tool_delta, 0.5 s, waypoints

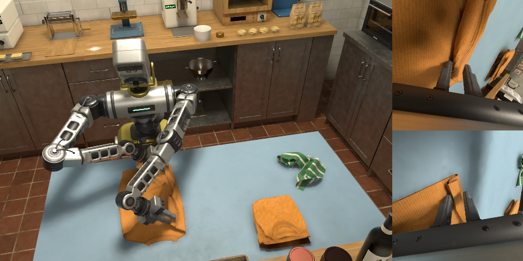R -174 1083 1110, 70 70 13, 69 -71 13, 22. L -128 1083 821, 71 70 13, 68 -72 13, 22. Base. Camera 1932, -2 62 79, 100 2 0

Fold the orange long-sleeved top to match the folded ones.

R500501476517500500504 L500498471515500500504 B500500500
